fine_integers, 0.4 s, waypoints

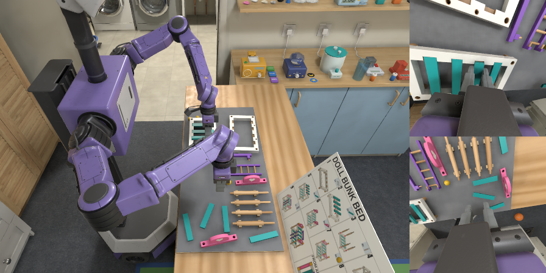R 481 -320 190, 0 0 -100, 0 -100 0, 27. L 447 24 62, 1 -23 -97, 0 -97 23, 19. Base. Camera 434 -801 926, 0 69 -72, 100 -1 -1
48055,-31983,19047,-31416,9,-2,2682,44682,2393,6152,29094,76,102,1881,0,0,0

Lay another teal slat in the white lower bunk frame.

48013,-31983,19051,-31433,11,-3,2682,44833,2251,5529,30990,84,-84,0,4,0,-4
